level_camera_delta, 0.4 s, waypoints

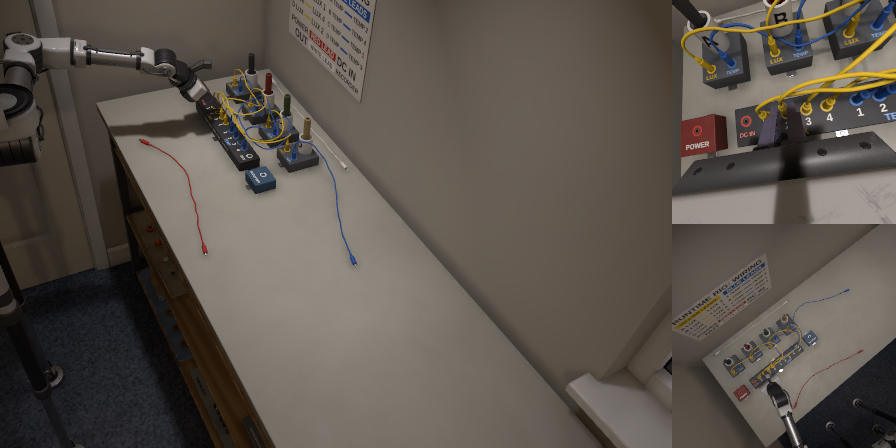R -264 1124 1676, 57 75 34, 51 0 -86, 10. Base. Camera 2047, 7 69 72, 99 -10 0

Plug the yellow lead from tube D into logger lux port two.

R500508500500500500490
